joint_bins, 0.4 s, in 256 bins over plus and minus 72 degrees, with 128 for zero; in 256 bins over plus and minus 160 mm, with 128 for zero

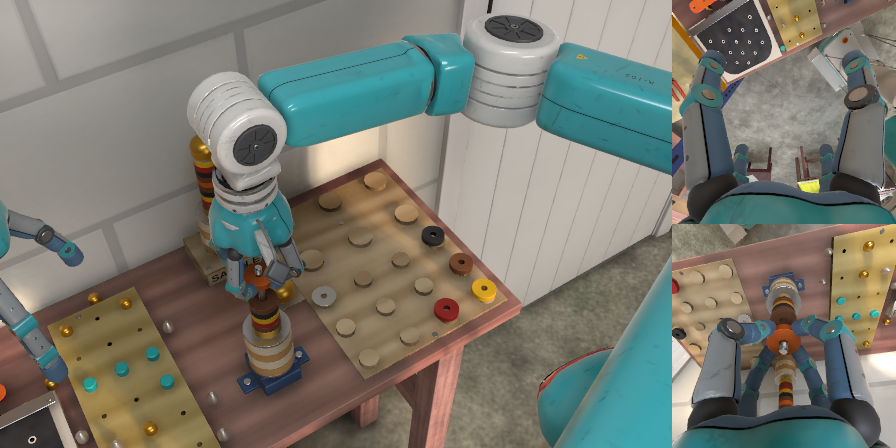R joints 90 18 -63 71 85 -99 55, 487 4 189, 1 0 -100, 97 25 1, 26, tips 0 -20 122, 19 0 122, 0 20 122, -20 0 122. L joints 118 58 -93 75 -60 98 -50, 508 249 374, 0 0 -100, 0 -100 0, 126, tips 0 73 123, 73 0 123, 0 -73 123, -73 0 123. Torso joints 440. Camera 109 336 819, 42 -52 -74, -79 -61 -2

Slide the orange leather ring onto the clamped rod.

123 127 125 129 124 132 128 23 128 124 130 135 128 132 128 135 132 121 128 131 128 128 128 128 128 128 128 255 128 128 128 128 128 128 128 128 128 128 128 128 128
